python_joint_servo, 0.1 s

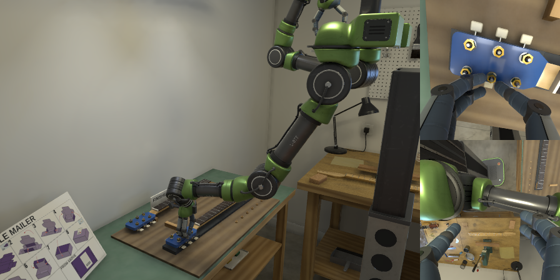R joints 14 93 114 9 104 -9, 222 -272 1747, -17 4 -98, 99 0 -17, 90, tips 0 -54 146, 12 53 147, -12 53 147. L joints 11 22 60 39 -87 80, 585 254 929, -1 2 -100, 9 -100 -2, 12, tips 0 15 145, 12 -14 146, -12 -13 146. Torso joints 835. Base. Camera -155 1220 1672, 53 -81 -27, -84 -55 1
right.servo_j([0.248, 1.619, 1.993, 0.163, 1.810, -0.152])
right.gripper.move(0.090)
right.move_thumb(0.000, -0.054, 0.146)
right.move_index(0.012, 0.053, 0.147)
right.move_middle(-0.012, 0.053, 0.147)
left.servo_j([0.196, 0.377, 1.048, 0.672, -1.523, 1.399])
left.gripper.move(0.012)
left.move_thumb(0.000, 0.015, 0.145)
left.move_index(0.012, -0.014, 0.146)
left.move_middle(-0.012, -0.013, 0.146)
torso.move(0.835)
base.move(0.000, 0.000, 0.000)

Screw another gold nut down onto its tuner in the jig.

right.servo_j([0.248, 1.618, 1.991, 0.163, 1.813, -0.152])
left.servo_j([0.174, 0.222, 1.267, 0.606, -1.102, 2.048])
left.move_thumb(0.000, 0.016, 0.146)
left.move_middle(-0.012, -0.014, 0.147)
